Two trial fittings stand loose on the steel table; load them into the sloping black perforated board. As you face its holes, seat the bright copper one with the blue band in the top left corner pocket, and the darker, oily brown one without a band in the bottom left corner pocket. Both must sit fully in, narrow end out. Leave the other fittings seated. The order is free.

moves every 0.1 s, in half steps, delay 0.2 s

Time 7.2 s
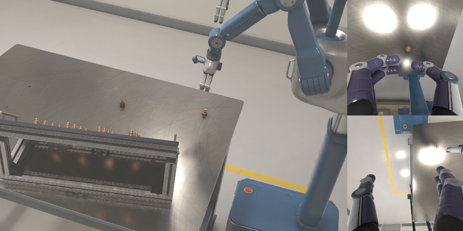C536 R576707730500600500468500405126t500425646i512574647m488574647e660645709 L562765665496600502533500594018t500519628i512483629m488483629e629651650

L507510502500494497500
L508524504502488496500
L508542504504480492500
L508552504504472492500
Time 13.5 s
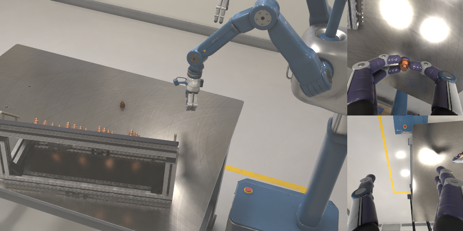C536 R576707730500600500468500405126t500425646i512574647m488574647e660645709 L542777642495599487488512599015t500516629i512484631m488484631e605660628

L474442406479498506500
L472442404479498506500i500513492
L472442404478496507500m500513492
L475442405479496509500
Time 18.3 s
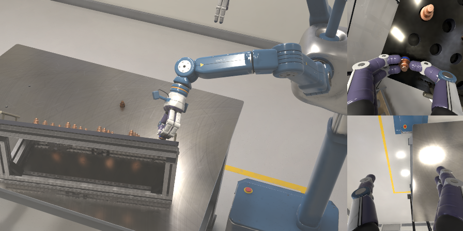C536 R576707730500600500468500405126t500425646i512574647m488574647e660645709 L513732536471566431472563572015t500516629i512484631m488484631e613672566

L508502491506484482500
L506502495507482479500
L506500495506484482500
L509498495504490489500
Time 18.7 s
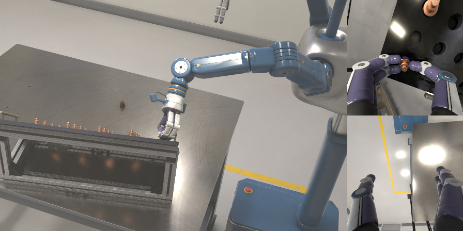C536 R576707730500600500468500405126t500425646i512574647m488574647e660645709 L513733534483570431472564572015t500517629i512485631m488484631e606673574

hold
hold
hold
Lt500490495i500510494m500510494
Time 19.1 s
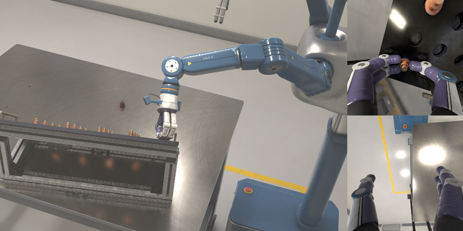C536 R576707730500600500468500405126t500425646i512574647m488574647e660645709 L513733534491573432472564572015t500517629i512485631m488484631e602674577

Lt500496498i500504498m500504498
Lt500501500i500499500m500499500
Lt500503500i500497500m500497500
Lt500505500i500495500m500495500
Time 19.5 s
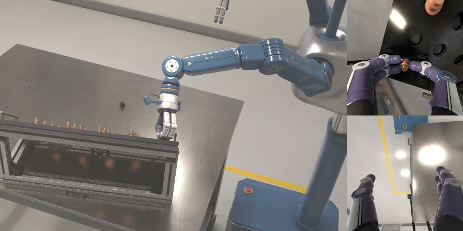C536 R576707730500600500468500405126t500425646i512574647m488574647e660645709 L513733534491573432472564572015t500517629i512484631m488484631e603674577

Lt500504500
hold
hold
hold
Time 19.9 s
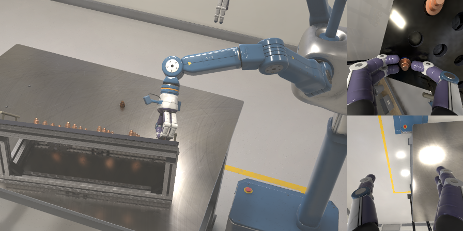C536 R576707730500600500468500405126t500425646i512574647m488574647e660645709 L513733534491573432472564572024t500521629i512480631m488480631e603674577

hold
L513484510t500494500i500506499m500506499
L514468524
L516454539
L513450548500500500500t500497498i500503498m500503498
L502464570502508503500t500499500i500501500m500501500
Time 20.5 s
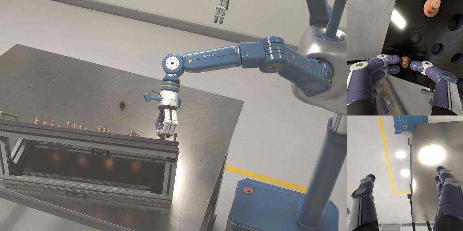C536 R576707730500600500468500405126t500425646i512574647m488574647e660645709 L513729537491573432472564572015t500517629i512484630m488484630e604671579

L488488591508516507500t500497498i500504499m500504499
L479510601510522510500t500502501i500499501m500499501
L474524600510524510500t500496498i500504499m500504499
L472530599510526510500t500501501i500499501m500499501
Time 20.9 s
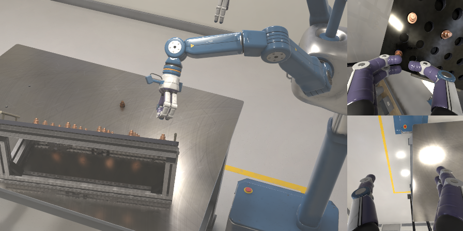C536 R576707730500600500468500405126t500425646i512574647m488574647e660645709 L511724554483574435476561576010t500514628i512487630m488487630e605665587

L470532598513526510500
L469534599513528510500
L469534602512528511500t500501501
L469532599512526511500
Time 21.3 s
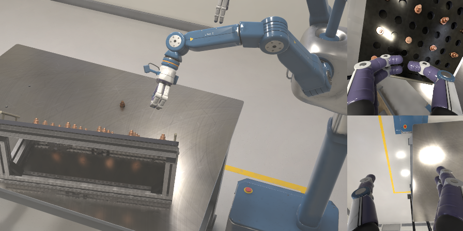C536 R576707730500600500468500405126t500425646i512574647m488574647e660645709 L504729572469576443485555582010t500514629i512487630m488487630e605662593

L469532599513526513500
L470534598512526511500
L469532599512528511500
L467534600512528511500
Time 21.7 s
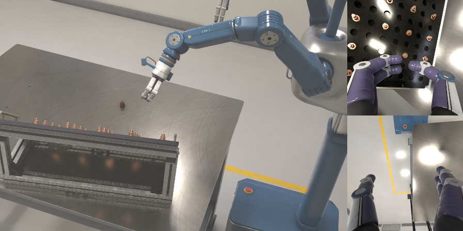C536 R576707730500600500468500405126t500425646i512574647m488574647e660645709 L495737597452577458498547588011t500515629i512486630m488486630e602662605

L467532600513528513500
L469532599513528510500
L469532599513528510500
L469534599512528511500
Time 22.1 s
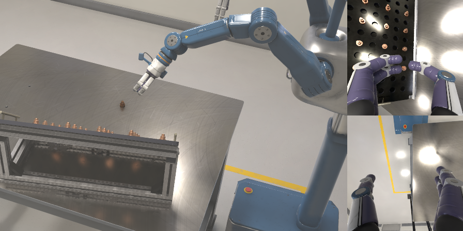C536 R576707730500600500468500405126t500425646i512574647m488574647e660645709 L488743615442576472510542590011t500515629i512486630m488486630e599664613

L470532598513528513500
L470532598513528513500
L470532601513528513500
L470534601510528513500
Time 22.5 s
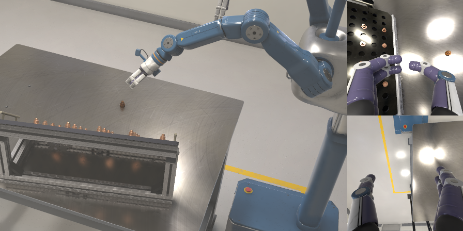C536 R576707730500600500468500405126t500425646i512574647m488574647e660645709 L480750637433574489525535590011t500515629i512486630m488486630e595670623

L469534599510528513500
L472534594512526511500
L483546588512524508500
L495544568508520507500
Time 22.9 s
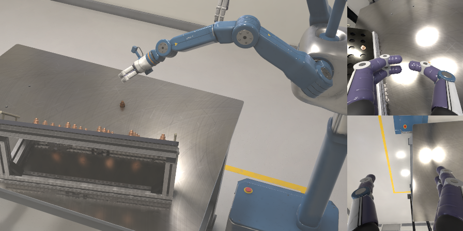C536 R576707730500600500468500405126t500425646i512574647m488574647e660645709 L471757661428568510541531586011t500515629i512486630m488486630e589684633

L504532543505514503500
L511520520503508500500
L520522502
hold
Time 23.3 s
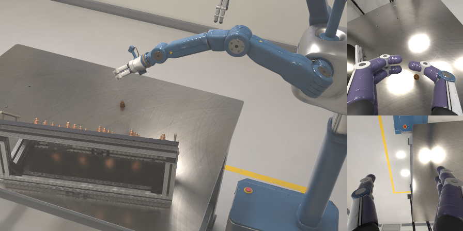C536 R576708730500600500468500405126t500425646i512574647m488574647e660645709 L467763675426564523550528582011t500515629i512486630m488486630e586694637

hold
hold
hold
L527530489
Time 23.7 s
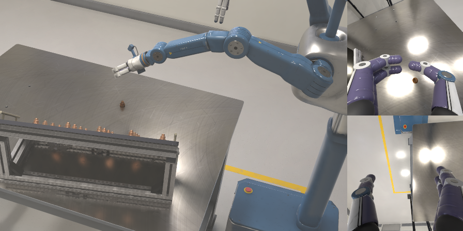C536 R576707730500600500468500405126t500425646i512574647m488574647e660645709 L466762675426563524550528582011t500515629i512486630m488486630e586694637

hold
hold
hold
R506502498 L528534490
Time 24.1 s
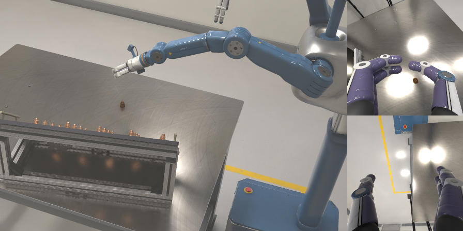C536 R576707730500600500468500405126t500425646i512574647m488574647e660645709 L466762675426563524550528582011t500515629i512486630m488486630e586694637

R506512498e454534526 L527542492e484584505
R505526496e454550526 L527556492e484600505
R503542498e454562526 L527568492e485612507
R503552498e453564525 L525578493498500494500e484618505
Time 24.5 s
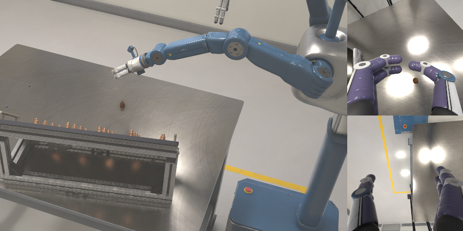C536 R576709730500600500468500405126t500425646i512574647m488574647e660646709 L466764675426563524550528582011t500515629i512486630m488486630e586695637

R504552499e454564526 L525576493e485618507
R506546498e456564525 L525570493e485614507
R506540498e457564526 L524562491499500496500e487610506
R505540496e456564525 L524564491e487612506
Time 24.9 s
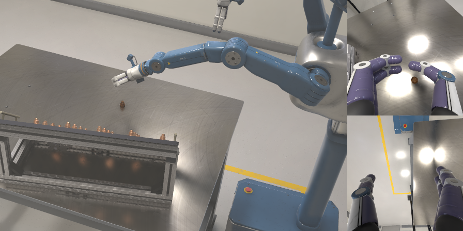C536 R576721730500600500468500405126t500425646i512574647m488574647e660657709 L465775675426563523550529582011t500515629i512486630m488486630e585707637

R503540498e456564525 L524562491e487610506
R503540498e457562526 L522562493e487610506
R504542499e459562525 L521562494e487610506
R506538498e459560525 L521556494498500497500e487606506
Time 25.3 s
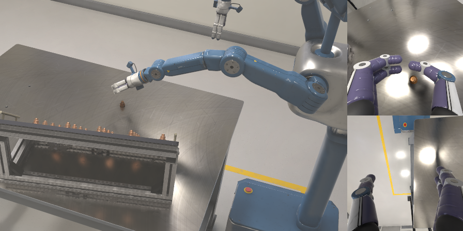C536 R576730730500600500468500405126t500425646i512574647m488574647e660666709 L465784675426563524550528582011t500515629i512486630m488486630e585716637

R506536498e459560525 L523552494e488602504
R506526498e460560527 L523542494e488596504
L521528494
hold
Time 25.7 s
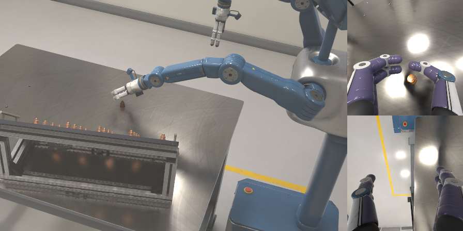C536 R576737730500600500468500405126t500425646i512574647m488574647e660674709 L466792675426563523550529582011t500515629i512486630m488486630e585724637

hold
L522518493
hold
L519520495
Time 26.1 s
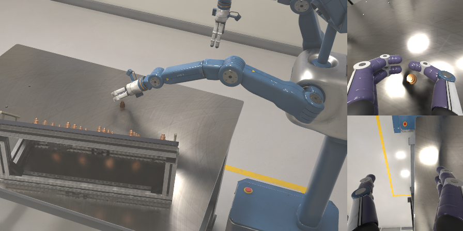C536 R576737730500600500468500405126t500425646i512574647m488574647e660675709 L466792675426563523550529582011t500515629i512486630m488486630e586725637

L519536495
L522554495499500496500
L528560493497500490500
L538550490495500484500
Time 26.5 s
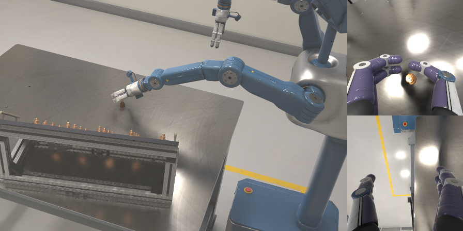C536 R576737730500600500468500405126t500425646i512574647m488574647e660675709 L466796675426563523550529582011t500515629i512486630m488486630e585728638

L554532485494500477500
L568518479492500471500
L574510477489500467500
L575514476489500463500
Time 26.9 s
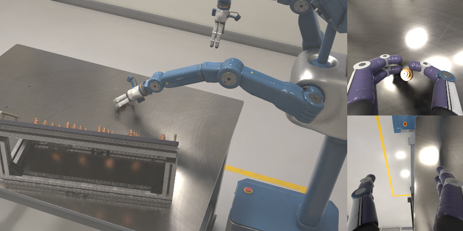C536 R576738730500600500468500405126t500425646i512574647m488574647e660675709 L471800674434572521553525581011t500515629i512486630m488486630e586725637

L574516477489500463500
L575516476489500463500
L577514477489500463500
L577514477489500463500
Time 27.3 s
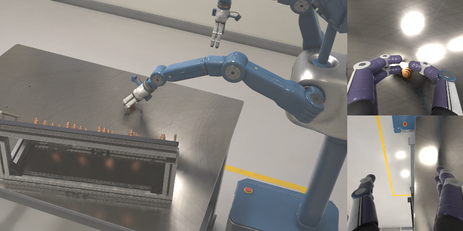C536 R576737730500600500468500405126t500425646i512574647m488574647e660675709 L481800670448584516558520579012t500515629i512486630m488486630e587720637

L575514476490500465500
L575516476489500463500
L575514476489500463500
L577514477489500463500
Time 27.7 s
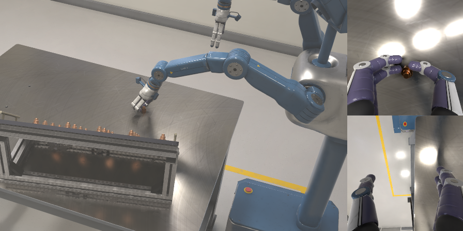C536 R576737730500600500468500405126t500425646i512574647m488574647e660675709 L495801666471595509561511578012t500515629i512486630m488486630e589716636

L577514477488500466500
L571514480491500469500
L559512481492500473500
L546510484494500479500t500506500i500494500m500494500
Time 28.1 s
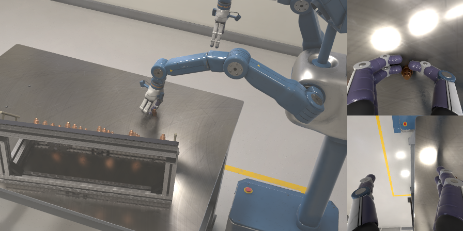C536 R576737730500600500468500405126t500425646i512574647m488574647e660675709 L505802663489599503563504578012t500515629i512486630m488486630e589716636

L533502489
L525494493i500495500
L522488493
L524488491
